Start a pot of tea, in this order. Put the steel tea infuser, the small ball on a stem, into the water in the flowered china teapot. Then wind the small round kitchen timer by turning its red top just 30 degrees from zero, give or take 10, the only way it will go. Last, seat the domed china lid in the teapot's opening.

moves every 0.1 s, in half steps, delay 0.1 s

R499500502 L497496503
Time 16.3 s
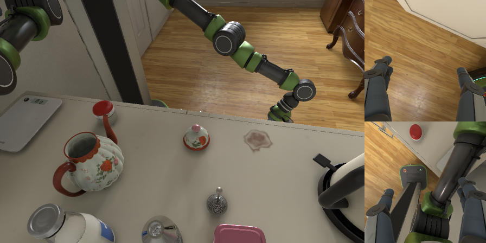C549 R402537393503600496418500443126t500425646i512574647m488574647e394552338 L596686393509599492401508492126t500575645i512426647m488426647e541597443

R499496502 L497494503e501494498
R498490501e504494501 L497486503e500488500
R498478501e502484501 L497476503e500478500
R496466501e502470499 L497462503e499464498
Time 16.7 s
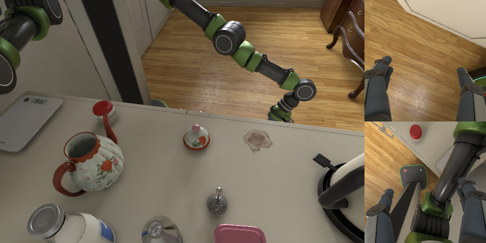C549 R402537393503600496418500443126t500425646i512574647m488574647e394551338 L596685393509599492401508492126t500575645i512426647m488426647e541596443

R497452503e502458501 L497450503e496462501
R497442503e504446501 L495438504e489472505
R499436502e504442501 L495434504e489470505
R499440502e504446501 L495438504e493460504
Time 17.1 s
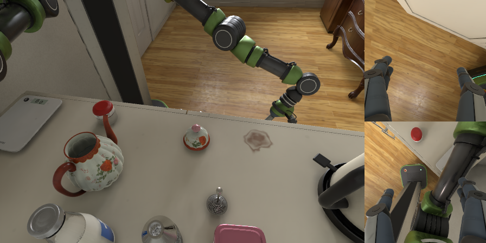C549 R402529393503600496418500443126t500425646i512574647m488574647e394544338 L596677393509599492401508492126t500575645i512426647m488426647e541592443

R498444501e504450501 L497442503e498448501
R498446501e504452501 L497444503e499446498
R498448501e504454501 L496446501e501444498
R499450502e504456501 L496448501e501444498
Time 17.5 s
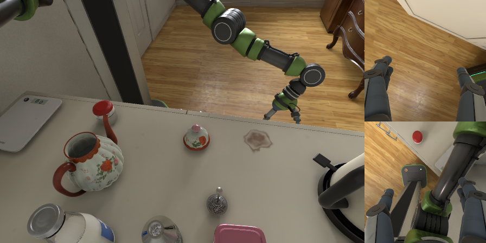C549 R402519393503600496418500443126t500425646i512574647m488574647e394535338 L596668393509599492401508492126t500575645i512426647m488426647e539585444

R497452503e504458501 L496450501e501444498
R497452503e504458501 L497448503e501446498
R497452503e504456501 L497448503e501444498
R498450501e504456501 L497448503e501442498
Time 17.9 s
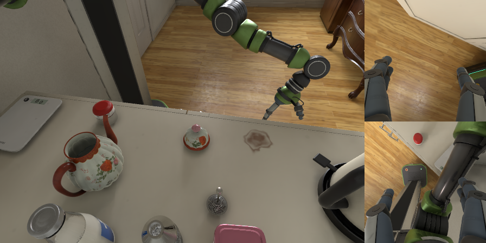C549 R402511393503600496418500443126t500425646i512574647m488574647e394526338 L596660393509599492401508492126t500575645i512426647m488426647e539577444

R498450501e504458501 L497448503e503442497
R498452501e504458501 L497448503e501442498
R499450502e504454501 L497446503e501444498
R497450503e504454501 L497448503e501444498
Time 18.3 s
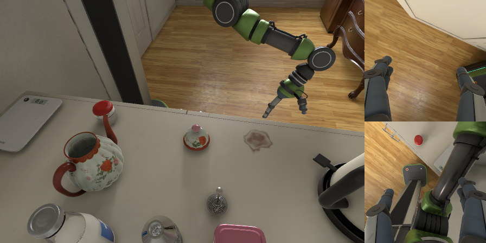C549 R402503393503600496418500443126t500425646i512574647m488574647e394518338 L596651393509599492401508492126t500575645i512426647m488426647e540569444

R497448503e504454501 L495446504e499448498
R497448503e504454501 L495446504e501442498
R499446502e504452501 L497444503e501438498
R499446502e504452501 L496444501e503438497
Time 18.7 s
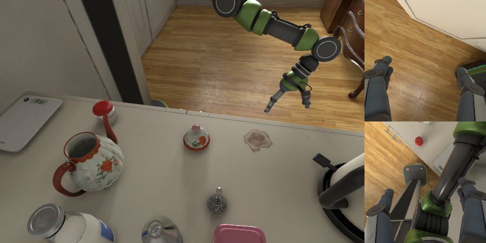C549 R402495393503600496418500443126t500425646i512574647m488574647e394510338 L596643393509599492401508492126t500575645i512426647m488426647e539561444

R498446501e504452501 L497444503e501442498
R498446501e504454501 L497444503e501442498
R496450501e504456501 L497446503e503440497
R497456503e504462501 L497454503e509430493
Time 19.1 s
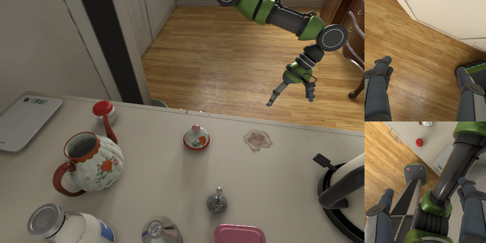C549 R402486393503600496418500443126t500425646i512574647m488574647e394501338 L596634393509599492401508492126t500575645i512426647m488426647e539552444

R497466503e504472501 L497464503e514422490
L495476504e512440490
hold
R498496501
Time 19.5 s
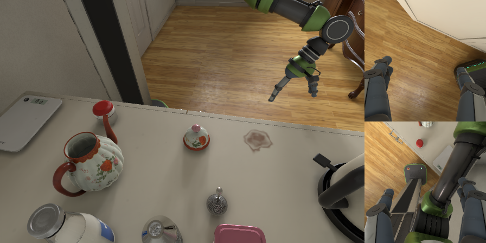C549 R402481394503600496418500443126t500425646i512574647m488574647e393495338 L596629393509599492401508492126t500575645i512426647m488426647e541541443

hold
hold
hold
L491474482496500499500t500495500i500505500m500505500
L483452457491498498500t500488500i500512500m500512500
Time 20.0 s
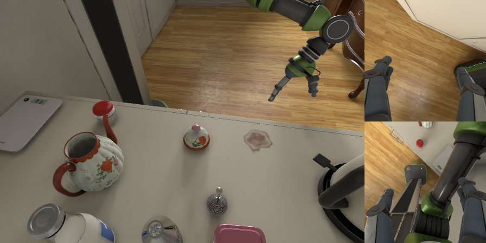C549 R402481393503600496418500443126t500425646i512574647m488574647e394495338 L596628392509599492401508492126t500574646i512427647m488427647e541541443

L474430431487498499500t500488500i500512500m500512500
L466416412484498501500t500489500i500511500m500511500
L459410401481498499500t500489500i500511500m500511500
L452410399481498499500t500489500i500511500m500511500
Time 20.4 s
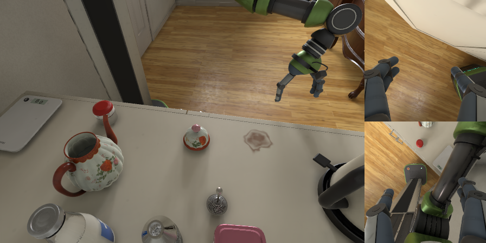C549 R402481393503600496418500443126t500425646i512574647m488574647e394495338 L592618381509598485401508490104t500561646i512440647m488440647e536546442

L446412399481496499500t500489500i500511500m500511500
L443414396481496499500t500489500i500511500m500511500
L437418397480496502500t500489500i500511500m500511500
L433422397480498502500t500489500i500511500m500511500
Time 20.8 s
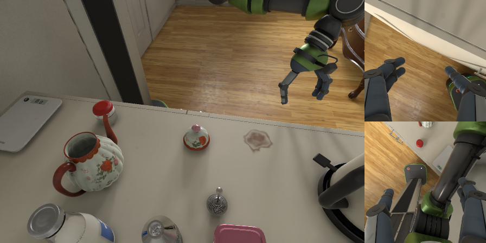C549 R402481393503600496418500443126t500425646i512574647m488574647e394495338 L584604363511596475401508488078t500548646i512453647m488453647e531548438

L428426396479498500500t500489500i500512500m500512500
L426430396481498499500t500489500i500512500m500512500
L421436398481498499500t500496499i500503499m500503499
L417438399481496499500t500479495i500516497m500516497
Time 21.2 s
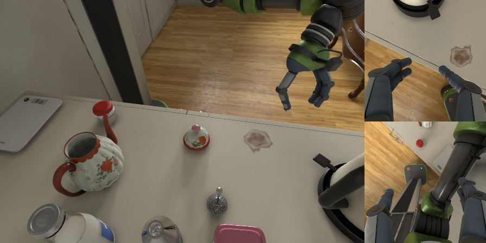C549 R402481393503600496418500443126t500425646i512574647m488574647e394495338 L573592346511593465401506486052t500535646i512466647m488466647e526547432

L413444400479496500500t500497500i500502500m500502500
L409448401479498500500t500481495i500515497m500515497
L405454402479498500500t500505502i500498501m500498501
L401460402479498500500
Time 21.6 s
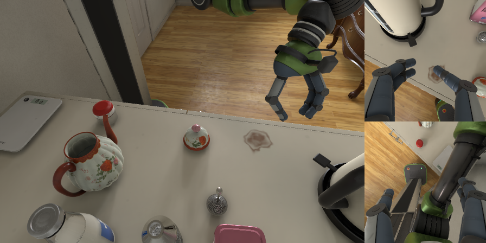C549 R402481393503600496418500443126t500425646i512574647m488574647e394495338 L558583328512589456402505483029t500522643i512476645m488476645e519547426

L396468405481498499500
L391476409481496499500
L387486412481496499500
L384496417479496500500
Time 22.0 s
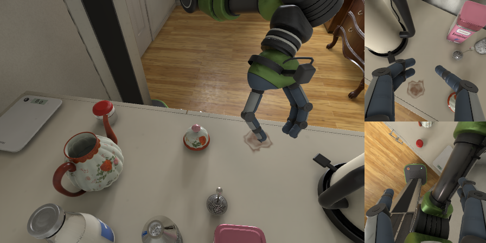C549 R402481393503600496418500443126t500425646i512574647m488574647e394495338 L541578312513584447402503481040t500529646i512472646m488472646e511547420

L382506424479498500500
L383516432482498501500
L395524447484498501500
L414528460485498500500
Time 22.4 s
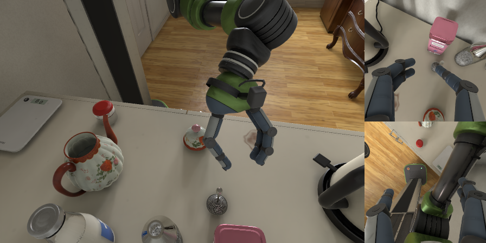C549 R402481393503600496418500443126t500425646i512574647m488574647e394495338 L520580297514577438402501479040t500529646i512472646m488472646e499549416

L446520478
L473510491
L492502500
hold
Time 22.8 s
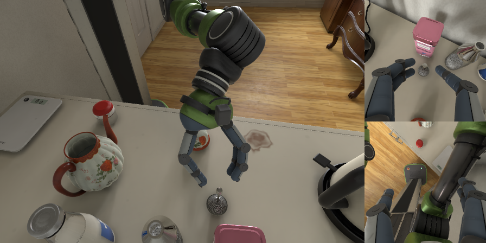C549 R402481393503600496418500443126t500425646i512574647m488574647e394495338 L513583294515574435402500478040t500529646i512472646m488472646e495551416

hold
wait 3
L502496506
L502494506
hold
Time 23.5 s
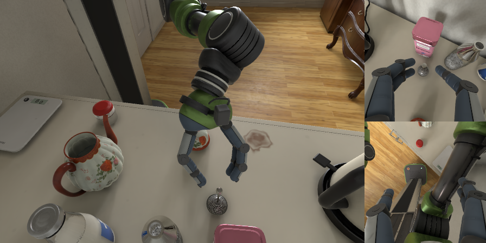C549 R402481393503600496418500443126t500425646i512574647m488574647e393495338 L513583294515574435402500478040t500529646i512472646m488472646e495551416

hold
L499498504
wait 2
L500516494t500495500i500505500m500505500
L501534487
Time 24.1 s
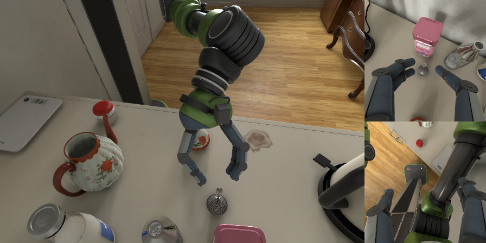C549 R402481393503600496418500443126t500425646i512574647m488574647e393495338 L513583294515574435402500478040t500529646i512472646m488472646e495552417

L499542484t500495500
L501540487t500495500i500504500m500504500
L502528491t500495500i500504500m500504500
L503520495t500495500i500504500m500504500
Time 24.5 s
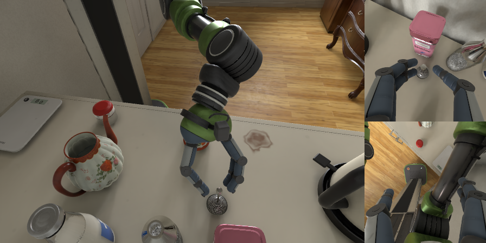C549 R402481393503600496418500443126t500425646i512574647m488574647e394495338 L513590291515574435402500478027t500522646i512478646m488478646e496548414

Lt500495500i500504500m500504500
Lt500495500i500504500m500504500
Lt500495500i500504500m500504500
Lt500495500i500504500m500504500
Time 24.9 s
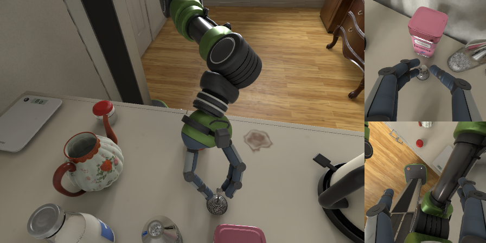C549 R402481393503600496418500443126t500425646i512574647m488574647e393495338 L514591290515574435402500478018t500517646i512482646m488482646e496547414

Lt500495500i500504500m500504500
Li500504500m500504500
L499498504i500504500m500504500
Li500502500m500502500
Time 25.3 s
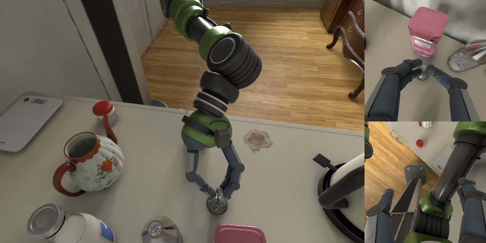C549 R402481393503600496418500443126t500425646i512574647m488574647e393495338 L514591290515574435402500478008t500512646i512487646m488487646e496547414

Lt500496498i500502499m500502499
Lt500499500i500503500m500502500
Lt500497499i500502500
L501494504t500496498i500503499m500503499
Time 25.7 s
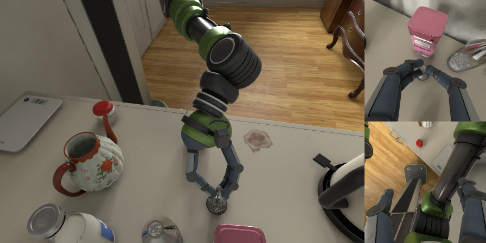C549 R402481393503600496418500443126t500425646i512574647m488574647e393495338 L513591290515574435402500478004t500510645i512489646m488488646e496547414

L501478504t500494498i500504499m500504499
L500458506500502500500i500504498
L496432514500504500500i500503499m500504499
L491416526501508502500m500505498
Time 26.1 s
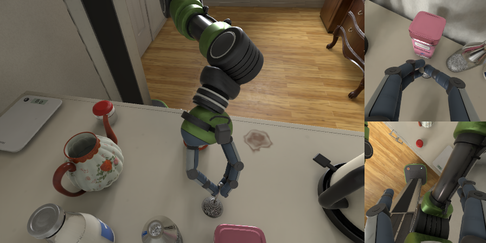C549 R402481393503600496418500443126t500425646i512574647m488574647e393495338 L513586291514574435402500479000t500507644i512492645m488490646e496547414

L484404538500510500500t500498500i500501500m500503499
L477400550500510500500t500499500i500500501
L470400561500510500500t500500501m500502499
L465402568500510500500t500501500i500499500m500501499
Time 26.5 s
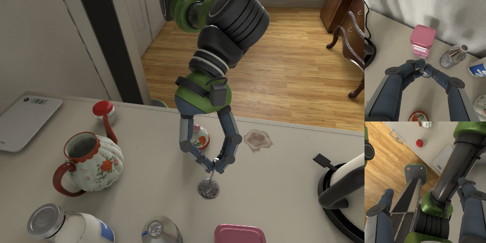C549 R402481393503600496418500443126t500425646i512574647m488574647e393495337 L511572296511574434401500484000t500507645i512491646m488490646e496550416

L459408574500510500500m500502500
L455412575500510500500t500499500
L449418577501512502500t500499500m500501500
L445422578501512502500i500500501
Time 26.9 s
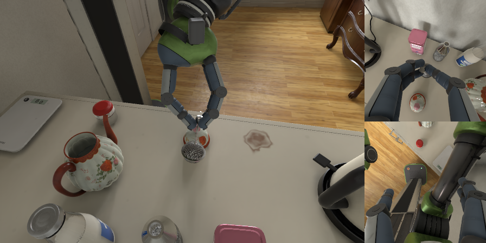C549 R402481393503600496418500443126t500425646i512574647m488574647e393495338 L504557308507574433401500489001t500508645i512490646m488490646e494556420

L439426578501512502500
L433430579500510500500
L426436577500510500500
L419442573500512500500
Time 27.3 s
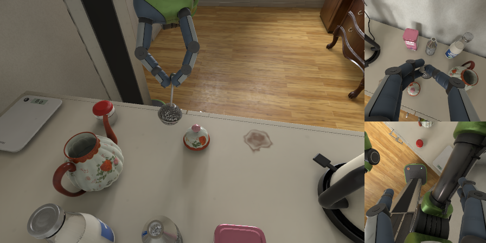C549 R402481393503600496418500443126t500425646i512574647m488574647e394495338 L494545320503574433400500496001t500508645i512490647m488490646e491559422

L408454564500512500500
L400466556500512500500
L391482540501512502500
L388498522501510502500
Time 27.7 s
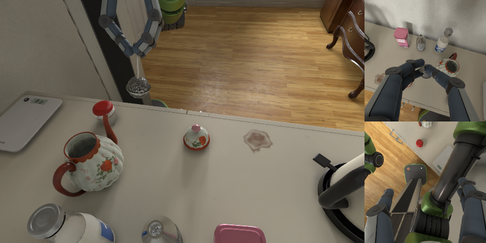C549 R402481393503600496418500443126t500425646i512574647m488574647e394495338 L478538330499574432400500502001t500508645i512490647m488490646e486562423

L389518499502510501500
L394534478500510500500
L402546462500512500500
L413554450500512500500
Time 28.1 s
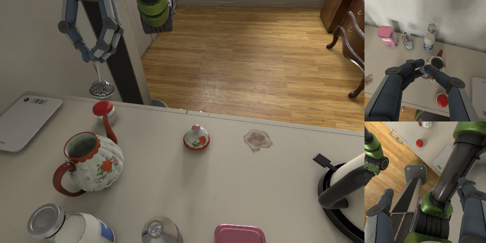C549 R401481393503600496418500443126t500425646i512574647m488574647e394495338 L460542329495574433400500508001t500508645i512490647m488490646e477564423

L426556446500510500500
L438554445498508501500
L448548450498508501500i500501499
L458542456498508501500
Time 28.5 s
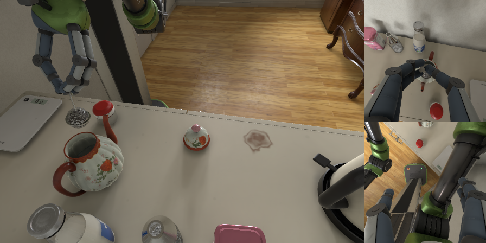C549 R402481393503600496418500443126t500425646i512574647m488574647e394495338 L448551320491575434401500513001t500508645i512490647m488490646e471563423

L473528472
hold
hold
R502498506 L501498502
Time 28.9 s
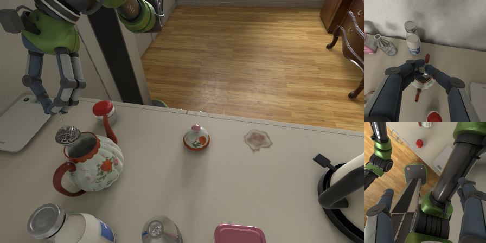C549 R401481393503600496418500443126t500425646i512574647m488574647e394495338 L443556315489574434401500516001t500508645i512491646m488490646e469562421

hold
hold
L508514506
L513532511
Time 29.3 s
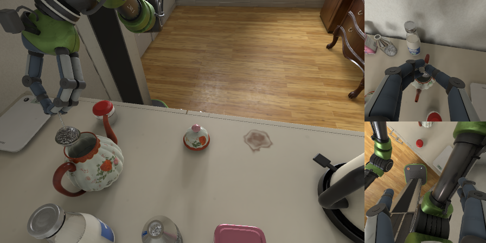C549 R402481393503600496418500443126t500425646i512574647m488574647e394495338 L443556315489574434401500516001t500508645i512491646m488490646e469562422

L514554513
L509564510i500499500
L503572503
L498574501
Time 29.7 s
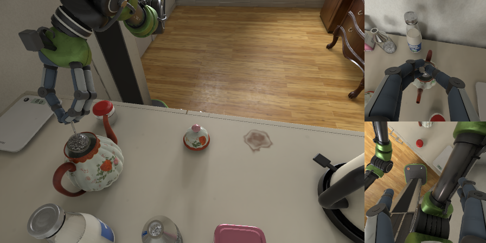C549 R402481393503600496418500443126t500425646i512574647m488574647e394495338 L445564316489574434401500516001t500508645i512490646m488490646e470565425

L492570494i500501500
L487562491
L484554488
L485546490
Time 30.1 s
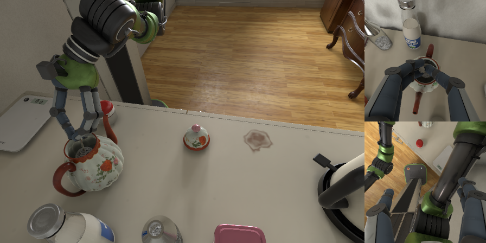C549 R402481393503600496418500443126t500425646i512574647m488574647e394495338 L443577314489574434401500516001t500508645i512490646m488490646e469568429

L490528493
L495514497
hold
hold
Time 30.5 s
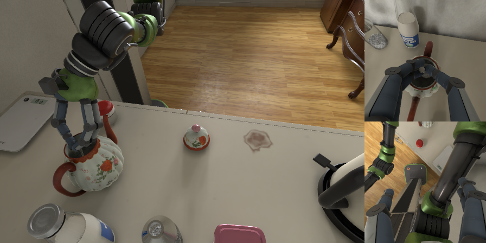C549 R402481393503600496418500443126t500425646i512574647m488574647e394495338 L442581313489574434401500516001t500508645i512490646m488490646e469568429

hold
Lm500501500
L501496504t500499500m500501500
Lt500501500i500499500m500499500
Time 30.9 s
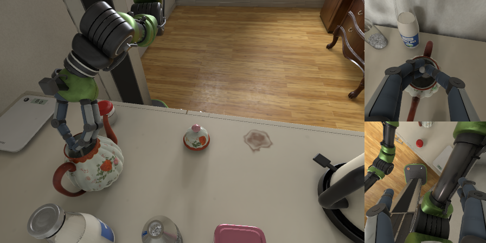C549 R402481393503600496418500443126t500425646i512574647m488574647e394495338 L442581313489574434401500516001t500508645i512490646m488490646e469568429

L501494504t500503500i500497500m500498500
L501488504t500504500i500496500m500496500
L501478502t500505500i500495500m500495500
L501464502t500508500i500494500m500493500
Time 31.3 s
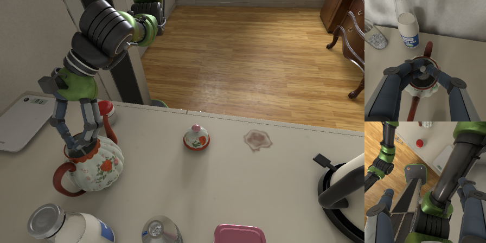C549 R402481393503600496418500443126t500425646i512574647m488574647e394495338 L442580313489574434401500516007t500511645i512488646m488487647e469568429

L501454502t500507500
L501462504m500497500
L501476504
hold
